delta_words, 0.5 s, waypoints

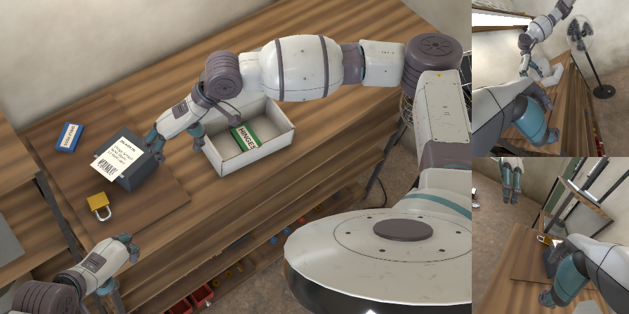R -79 1166 775, 1 100 1, -96 1 -28, 71, tips 21 12 154, 30 103 155, 6 104 155. L -184 1166 459, 11 97 23, -44 26 -86, 45, tips 22 -26 153, 30 -90 155, 6 -91 154. Base. Camera 2158, 4 84 54, 100 -5 0

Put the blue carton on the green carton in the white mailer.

R left 193 up 3 away 56 cw 18t500500500i500500500m500500500 L right 0 tipaway 0 open 1t499500500m500500500 B500500500
